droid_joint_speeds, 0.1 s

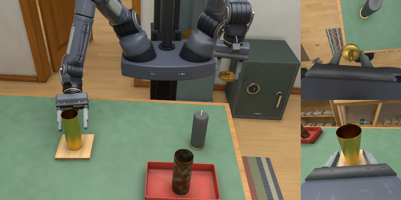R joints 7 43 -29 102 -51 -42 27, 615 -367 927, 88 11 -47, 13 -99 0, 75. L joints -43 32 -46 88 2 69 166, 485 180 1062, 1 0 -100, -26 -97 0, 57. Torso joints 528. Base. Camera 1414 -120 1623, -81 2 -59, 2 100 1

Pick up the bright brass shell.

[-0.12, 0.18, -0.14, -0.17, 0.05, -0.03, 0.14, 0.31, 0.00, 0.00, 0.00, 0.01, 0.00, -0.01, 0.00, 0.57, 0.002, 0.000, 0.000, 0.00]
